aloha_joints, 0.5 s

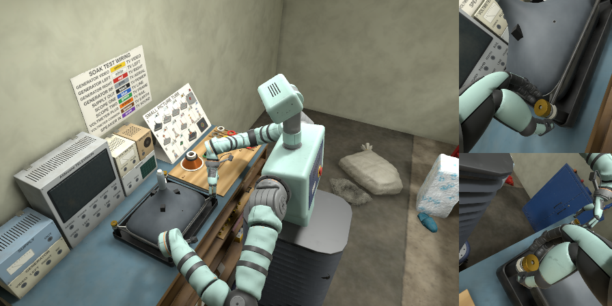R joints 53 26 -47 112 102 -96 0, 350 38 876, 0 0 -100, -29 96 0, 37, tips 13 14 104, 20 63 105, 6 63 105. L joints -15 72 15 125 94 -64 11, 370 376 876, 0 -1 -100, -87 49 -1, 38, tips 13 -14 104, 20 -64 105, 5 -64 105. Torso joints 224. Base. Camera -99 873 1868, 32 -71 -63, -91 -41 0
[-0.269, 1.249, 0.264, 2.187, 1.633, -1.120, 0.195, 0.47, 0.013, -0.014, 0.104, 0.020, -0.064, 0.105, 0.005, -0.064, 0.105, 0.930, 0.447, -0.826, 1.950, 1.788, -1.682, 0.004, 0.45, 0.013, 0.014, 0.104, 0.020, 0.063, 0.105, 0.006, 0.063, 0.105, 0.224, 0.000, 0.000, 0.000]

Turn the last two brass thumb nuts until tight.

[-0.269, 1.250, 0.263, 2.187, 1.636, -1.120, 0.189, 0.31, 0.013, -0.020, 0.104, 0.020, -0.056, 0.105, 0.005, -0.056, 0.105, 0.930, 0.447, -0.826, 1.950, 1.788, -1.682, 0.005, 0.30, 0.013, 0.021, 0.105, 0.020, 0.056, 0.105, 0.006, 0.056, 0.105, 0.224, 0.000, 0.000, 0.000]
